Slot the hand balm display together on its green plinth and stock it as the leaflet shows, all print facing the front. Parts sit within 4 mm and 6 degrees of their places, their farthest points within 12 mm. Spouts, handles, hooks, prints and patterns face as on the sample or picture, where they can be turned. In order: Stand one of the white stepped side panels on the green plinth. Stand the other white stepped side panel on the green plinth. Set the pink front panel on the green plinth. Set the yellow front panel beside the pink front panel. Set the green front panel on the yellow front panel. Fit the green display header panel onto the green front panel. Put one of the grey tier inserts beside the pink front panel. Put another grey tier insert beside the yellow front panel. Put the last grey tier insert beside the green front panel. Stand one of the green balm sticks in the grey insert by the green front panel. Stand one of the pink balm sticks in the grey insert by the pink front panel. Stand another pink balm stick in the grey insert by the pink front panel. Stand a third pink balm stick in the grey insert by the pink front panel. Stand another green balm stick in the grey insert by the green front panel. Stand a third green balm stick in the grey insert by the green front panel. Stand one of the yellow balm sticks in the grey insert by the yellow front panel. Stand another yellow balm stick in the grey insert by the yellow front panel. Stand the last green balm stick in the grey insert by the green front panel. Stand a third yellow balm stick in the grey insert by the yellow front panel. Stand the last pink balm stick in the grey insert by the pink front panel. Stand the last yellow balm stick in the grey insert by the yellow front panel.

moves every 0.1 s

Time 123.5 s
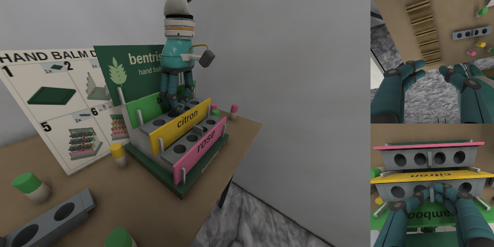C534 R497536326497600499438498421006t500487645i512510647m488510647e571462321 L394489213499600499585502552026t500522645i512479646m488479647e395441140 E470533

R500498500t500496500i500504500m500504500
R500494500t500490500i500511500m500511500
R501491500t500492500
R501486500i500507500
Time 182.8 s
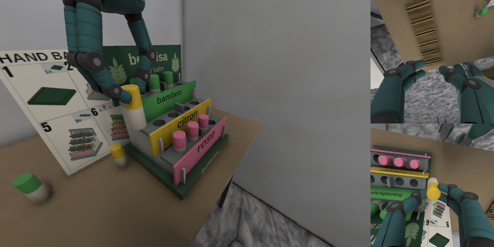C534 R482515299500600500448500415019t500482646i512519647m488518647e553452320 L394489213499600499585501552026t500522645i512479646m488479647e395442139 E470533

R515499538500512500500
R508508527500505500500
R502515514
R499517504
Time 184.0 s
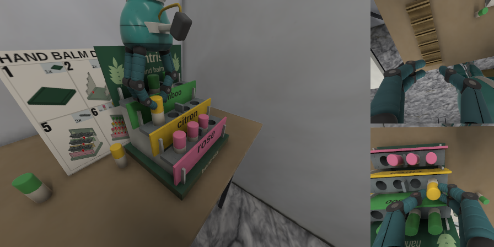C534 R486526312498600501437500422019t500482646i512519647m488518647e560459322 L394489213499600499585502552026t500522645i512479646m488479647e395441139 E470533

R501514499
R500508500
hold
hold
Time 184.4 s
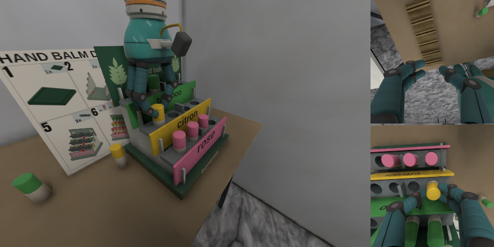C534 R486530312498600501438500422019t500482646i512518647m488518647e560461322 L394489213499600499585502552026t500522645i512479646m488479647e395442139 E470533

Rt500509497i500493498m500493498
Rt500503499i500498499m500498499
R500500500t500499500i500501500m500501500
R500499500t500498500i500502500m500502500
R500495500t500497500i500503500m500503500
R500490499t500496500i500504500m500504500
R500485500t500488500i500511500m500511500
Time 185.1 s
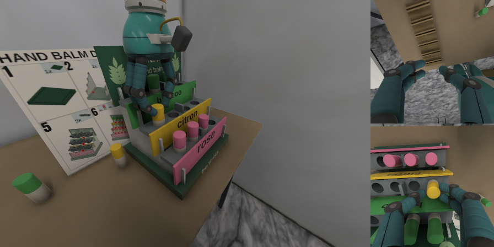C534 R486528312499600501438500422027t500478646i512522647m488522647e560460322 L394489213499600499585502552026t500522645i512479646m488479647e395441139 E470533

R500481501t500489500m500511500
R503476505m500508500
R507474510
R515481522500501500500
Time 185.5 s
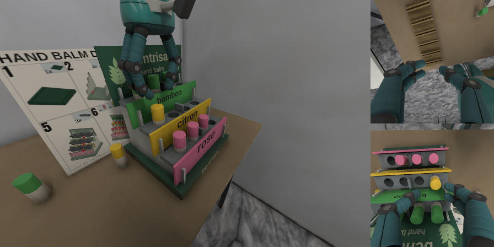C534 R488518314498600501438500422047t500467646i512531647m488532647e562455321 L394489213499600499585502552026t500522645i512479646m488479647e395441139 E470533

R524492534500502500500
R533500542500504499500
R539501547500506499500e532497495
R543499547500508499500
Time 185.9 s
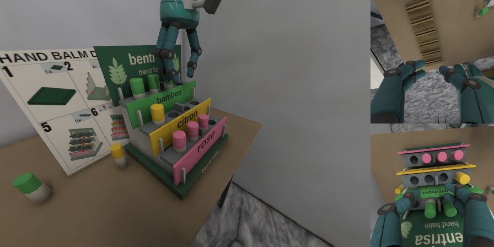C534 R501517332499600501433500426048t500467646i512532647m488532647e575454320 L394489213499600499585501552026t500522645i512479646m488479647e395441139 E470533

R544496545500509499500
R543499546500509499500
R539504549500508499500
R530515551500507499500
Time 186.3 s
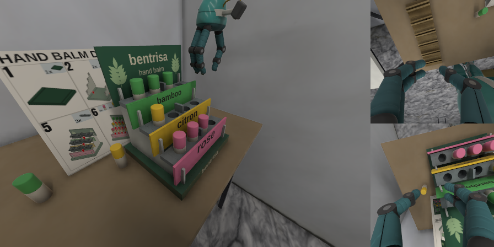C534 R520516352500600500424500435048t500467646i512532647m488532647e585455317 L394489213499600499585501552026t500522645i512479646m488479647e395442139 E470533

R520526551501506499500
R509536550501504500500
R500541546
R492540534
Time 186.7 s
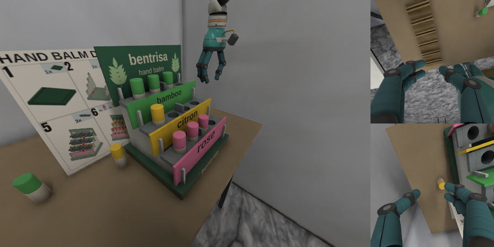C534 R525530374500600499420499440048t500467646i512532647m488532647e575464321 L394489213499600499585502552026t500522645i512479646m488479647e395442139 E470533

R484535519
R476527499
R472521483
R478518482
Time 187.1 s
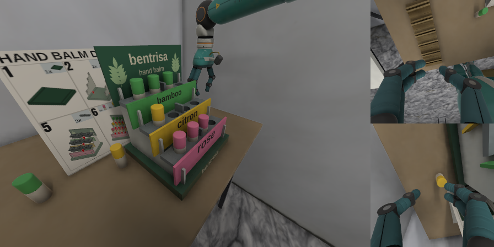C534 R516543376500600500420500440048t500467646i512532647m488532647e566472322 L394489213499600499585502552026t500522645i512479646m488479647e395441139 E470533

R487517488
R494510495
hold
hold
hold
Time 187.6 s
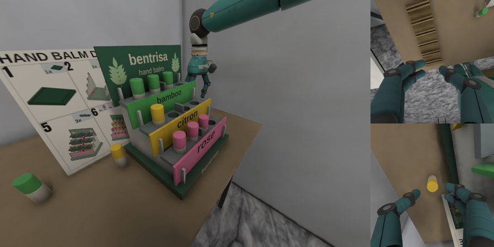C534 R513547373500600500420500440048t500467646i512532647m488532647e565474322 L394489213499600499585502552026t500522645i512479646m488479647e395442139 E470533

R500508500t500506500i500495500m500494500
R499516500
R499521500t500506500i500495500m500494500
R499520501t500506500i500495500m500494500
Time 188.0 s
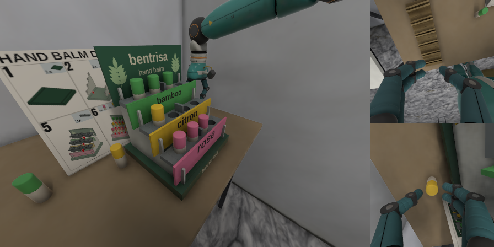C534 R512553373500600500420500440037t500473646i512527647m488527647e563477321 L394489213499600499585502552026t500522645i512479646m488479647e395441139 E470533

R500513500t500506500i500495500m500494500
R500504500t500506500i500495500m500494500
Rt500506500i500495500m500494500
Rt500506500i500495500m500494500
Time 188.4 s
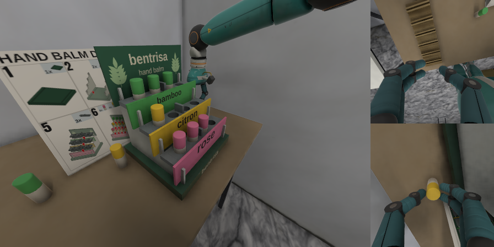C534 R512556373500600500420500440025t500479646i512522647m488521647e562479321 L394489213499600499585502552026t500522645i512479646m488479647e395442139 E470533

R500499500t500501500i500495500m500497500
R500494500i500494500m500499499
R501488501t500506498i500497499m500495498
R503477504t500511496i500496498m500493498
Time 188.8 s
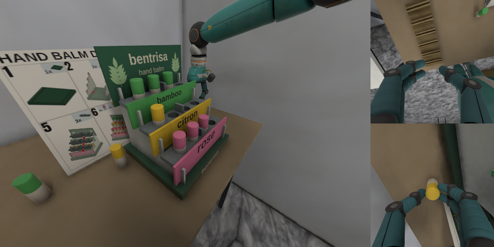C534 R513553373500600500420500440021t500480646i512518647m488519647e563477321 L394489213499600499585502552026t500522645i512479646m488479647e395442139 E470533

R506467506500499500500t500512496m500493498
R510458506500498500500t500510497i500495498
R512452501499497500500i500494498m500492498
R510447490499496500500t500508497e521468498
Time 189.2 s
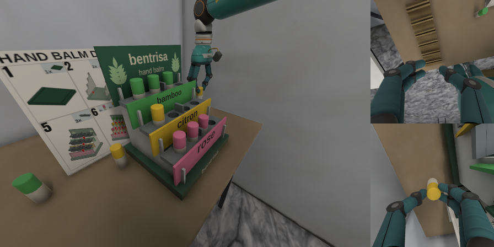C534 R516539375500600500421500438020t500482646i512519647m488519647e568468322 L394489213499600499585502552026t500522645i512479646m488479647e395442139 E470533

R507444478500494500500e526465495
R505445468500493500500
R502449461499492500500t500510496i500492497m500491497
R499459453498492500500t500511496m500490497
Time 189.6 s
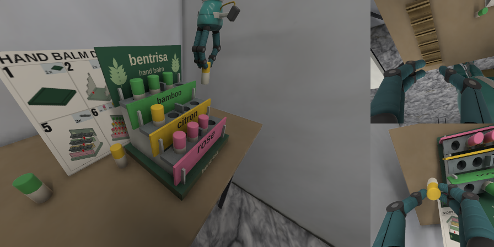C534 R519513362500600500429500430020t500482646i512519647m488519647e580454319 L394490213499600499585502552026t500522645i512479646m488479647e395442139 E470533

R495467447499492500500i500491497
R488479444499493500500t500512496
R478491444498494500500
R465506452498496500500
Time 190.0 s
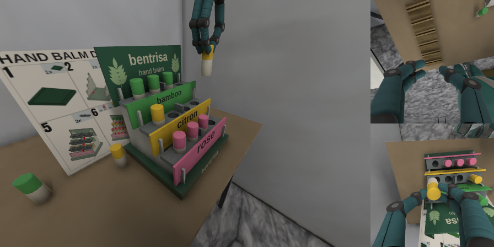C534 R516503341500600500436500423019t500482646i512519646m488519647e585448316 L394490213499600499585502552026t500522645i512479646m488479647e395442139 E470533

R455518461499498500500
R456524469t500510496i500493498m500491497e464507510
R464524475t500508497i500494498m500492497
R478521484t500509497i500493498m500491497
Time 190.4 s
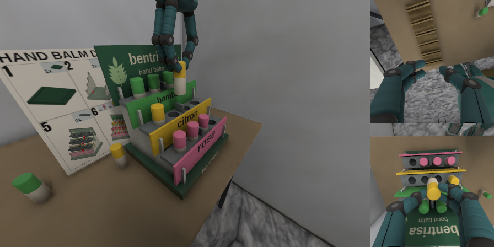C534 R496511323500600499438500422019t500482646i512519647m488518647e570451320 L394489213499600498585502552026t500522645i512479646m488479647e395441139 E470533

R490519491t500510496
R498512496t500511496
hold
R500500500500500501500
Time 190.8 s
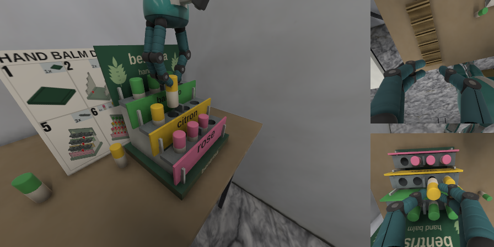C534 R494517321500600499438499422019t500482646i512519647m488518647e568454321 L394489213499600499585502552026t500522645i512479646m488479647e395441139 E470533

hold
hold
R500511502
R500522503500500501500
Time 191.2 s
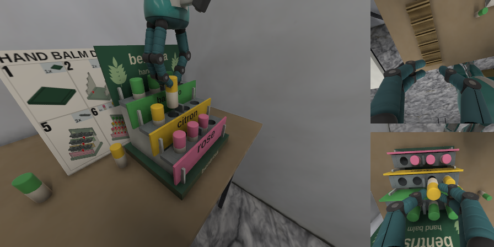C534 R494517321499600499438499422019t500482646i512519647m488518647e568455321 L394489213499600499585502552026t500522645i512479646m488479647e395441139 E470533

R500524502
R500521501
R500518500
R501514499
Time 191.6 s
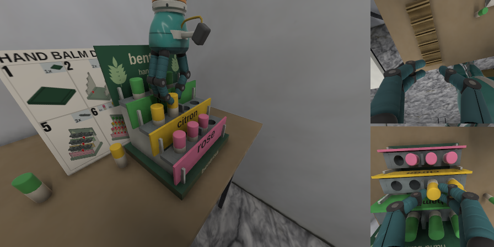C534 R494528322499600499438498422019t500482646i512519647m488518647e568460321 L394489213499600499585502552026t500522645i512479646m488479647e395441139 E470533

R500508499
R500503500
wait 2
Rt500505498i500496499m500495499
R500499500t500499500i500499500m500499500
Rt500499500i500502500m500501500
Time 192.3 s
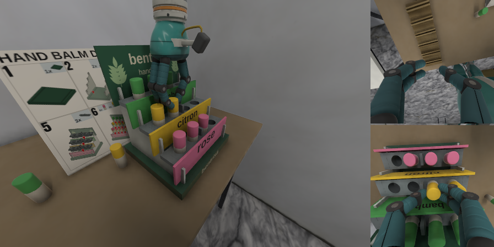C534 R494530322498600499438498422021t500481646i512519647m488519647e568460322 L394489213499600499585502552026t500522645i512479646m488479647e395441139 E470533

R500498500t500498500i500503500m500503500
R500494500t500497500i500504500m500504500
R500490500t500492500i500508500m500508500
R500485500t500488500i500511500m500511500
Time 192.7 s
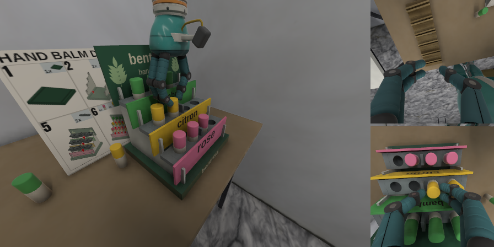C534 R494528322498600499438498422030t500477646i512524647m488523647e568459321 L394489213499600499585502552026t500522645i512479646m488479647e395441139 E470533

R499481499i500508500
R494475492500499500500m500505499
R486474481
R476482466500499500500
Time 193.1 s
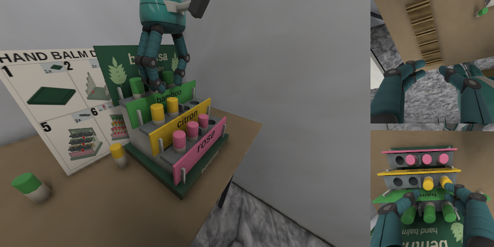C534 R491518318498600499439498421047t500467646i512532647m488532647e566455321 L394489213499600499585502552026t500522645i512479646m488479647e395441139 E470533

R468493454500498500500e463493499
R460503451500496499500e451497496
R453509456500496499500
R444513471500496500500
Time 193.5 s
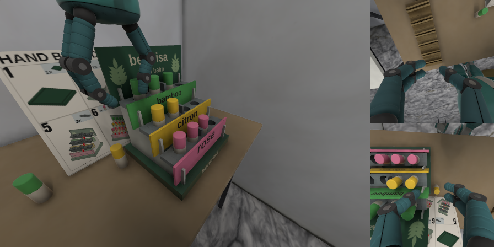C534 R474518298499600500442500418048t500467646i512532647m488532647e545454319 L394490213499600499585502552026t500522645i512479646m488479647e395442139 E470533

R437517484500495500500
R435519491500495500500
R436522491501495500500
R438525487501495500500
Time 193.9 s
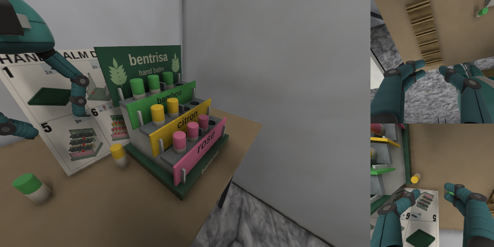C534 R446527292501600500449500414048t500467646i512532647m488532647e517461309 L394490213499600499585502552026t500522645i512479646m488479647e395442139 E470533

R442528483501496501500
R452534486501497501500
R464536492
R478533498
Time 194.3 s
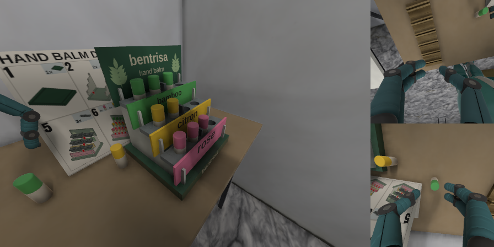C534 R426539286501600500452501412048t500467646i512532647m488532646e497472290 L394490213499600499585502552026t500522645i512479646m488479647e395442140 E470533

R491526502
R498515503
hold
hold
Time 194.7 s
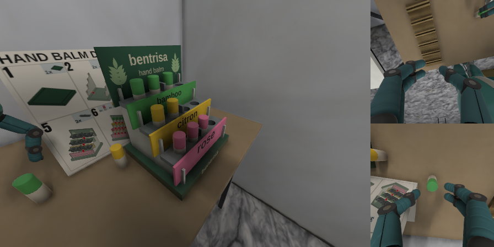C534 R421548286500600501453501412048t500467646i512532647m488532646e494476286 L394490213499600499585502552026t500522645i512479646m488479647e395442139 E470533

hold
R500508500t500506500i500495500m500495500
R499517500
R499522500t500506500i500495500m500495500
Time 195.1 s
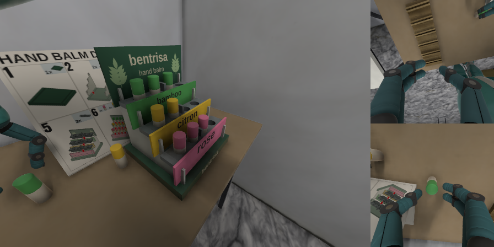C534 R421553286500600500453501412039t500472646i512528647m488528647e494478285 L394490213499600499585502552026t500522645i512479646m488479647e395442139 E470533

R500520501t500506500i500494500m500495500
R500512501t500506500i500494500m500495500
R500504500t500506500i500494500m500495500
Rt500506500i500494500m500495500
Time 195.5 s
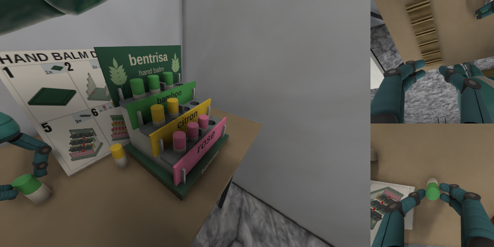C534 R421557287500600501453501412026t500479646i512521647m488523646e494482283 L394490213499600499585502552026t500522645i512479646m488479647e395442139 E470533

R500500500t500506500i500494500m500495500
Ri500494499m500495500
R500499500t500501499i500499499m500495500
R500494500t500505498i500496499m500498499
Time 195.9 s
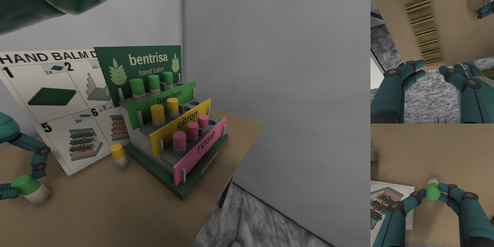C534 R421557287500600501453501412022t500480646i512519647m488519647e494482283 L394490213499600499585502552026t500522645i512479646m488479647e395442139 E470533

R500487500t500510496i500494498m500496498
R503476500t500513495i500491497m500494497
R509466501t500510497i500492498m500495499
R519456504m500495498
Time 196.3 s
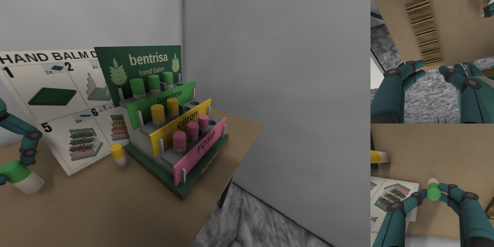C534 R423547287500600501452501412020t500483645i512519647m488519646e496475289 L394490213499600499585501552026t500522645i512479646m488479647e395442139 E470533

R529449505499501500500
R533446507499502500500i500491497m500494498
R534445508t500510496i500490497m500493498
R533445509499502499500t500511496m500492498
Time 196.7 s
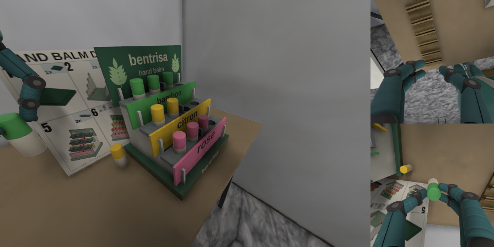C534 R439521290499600501451500413019t500483646i512519647m488519646e510460303 L394490213499600499585501552026t500522645i512479646m488479647e395442139 E470533

R532445510499503499500i500489497
R532445513500503499500
R533447516500503499500i500489496
R533450522499503500500
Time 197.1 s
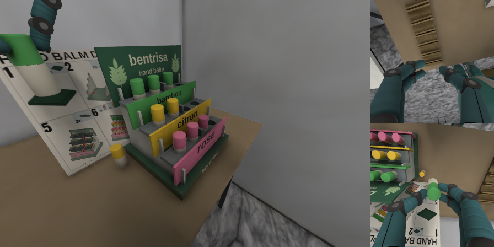C534 R453497296500600501447501415019t500483646i512519647m488519646e524446310 L394490213499600499585501552026t500522645i512479646m488479647e395442139 E470533

R533454528499503500500
R534460535499503499500
R533465541499503499500
R532472546500503500500
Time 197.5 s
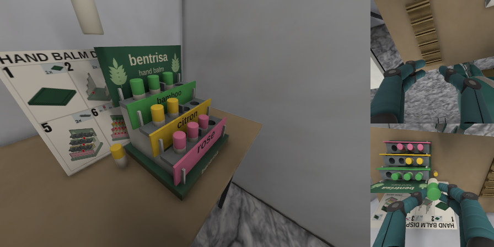C534 R468480312499600499443499418019t500483646i512519647m488519646e539439314 L394490213499600499585501552026t500522645i512479646m488479647e395442139 E470533

R533477550500503500500
R534483552500503499500
R535490551500502499500e524493501
R534505547500502500500e525498503
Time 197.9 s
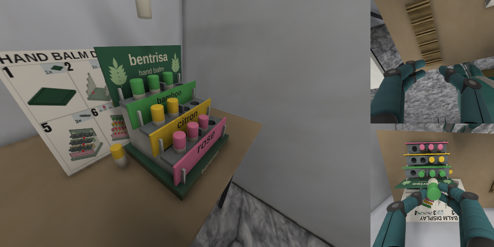C534 R483474334500600499440499420019t500483646i512519647m488519646e551436315 L394490213499600499585501552026t500522645i512479646m488479647e395442139 E470533

R533519542e525508506
R528539533501501500500
R522550525501501500500
R515556517
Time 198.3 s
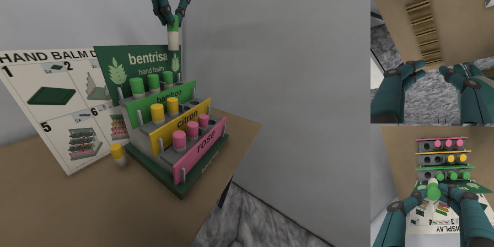C534 R495491348499600499438498421019t500483646i512519647m488519646e561443318 L394489213499600499585502552026t500522645i512479646m488479647e395441139 E470533

R509553511
R504541505
R501527501
R500512500
